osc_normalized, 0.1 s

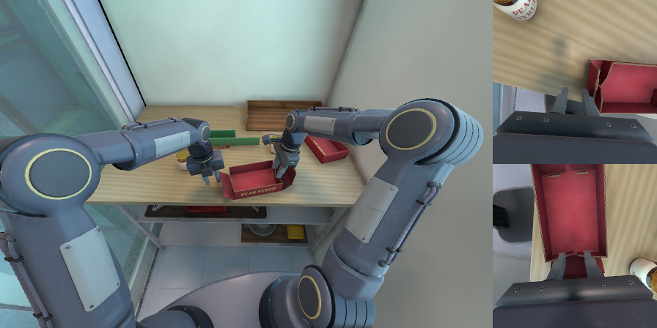R 472 -240 55, 1 21 -98, 100 -2 1, 36. L 475 5 66, 0 -9 -100, -1 -100 9, 26. Base. Camera 48 -19 607, 65 -15 -74, -23 -97 0

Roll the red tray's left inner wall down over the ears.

[0.000, 0.000, 0.000, 0.000, 0.000, 0.000, 0.34, 0.001, -0.039, 0.002, -0.088, 0.002, 0.001, 0.17, 0.000, 0.000, 0.000]
